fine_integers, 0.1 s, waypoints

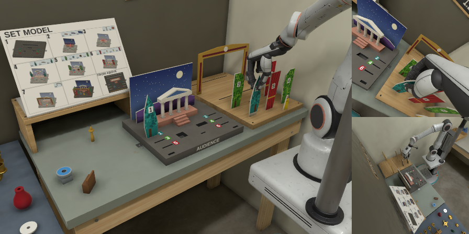R 477 -108 962, -1 -1 -100, 99 10 -1, 0, tips 21 54 176, 33 76 177, 9 75 178, -14 57 88, -30 56 79. Base. Camera -344 761 1436, 76 -44 -48, -50 -86 1
47724,-10809,96220,-20989,-23288,213,0,2126,5427,17629,3288,7587,17742,930,7525,17790,-1378,5690,8773,-2977,5643,7914,0,0,0

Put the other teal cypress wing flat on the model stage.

48812,-8608,98977,-20976,-23275,224,0,2245,6895,17150,3172,7005,17540,870,6675,17401,-1378,5789,8380,-2926,5735,7628,-15,11,0
